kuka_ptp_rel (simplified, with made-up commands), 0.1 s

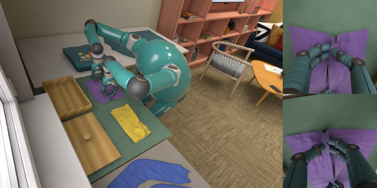R joints 130 67 -82 124 -78 84 83, 427 -111 18, -2 0 -100, -100 -5 2, 0, tips 0 -15 144, 12 1 146, -12 3 145. L joints 135 57 -86 122 -77 81 95, 414 57 16, -2 0 -100, 100 5 -2, 1, tips 0 10 144, 12 -7 145, -12 -8 146. Torso joints 242. Base. Camera 726 820 724, -46 -62 -64, -86 49 14

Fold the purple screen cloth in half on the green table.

R: PTP_REL {A1 0.05, A2 0.10, A3 0.08, A4 0.03, A5 0.13, A6 0.09, A7 -0.05}
R: GRIP(20.8)
R: SET_index({index_x 0.0, index_y 3.3, index_z -0.3})
R: SET_middle({middle_x 0.0, middle_y 3.2, middle_z -0.1})
L: PTP_REL {A1 -0.01, A2 0.08, A3 0.04, A4 0.09, A5 0.00, A6 -0.05, A7 -0.03}
L: GRIP(2.8)
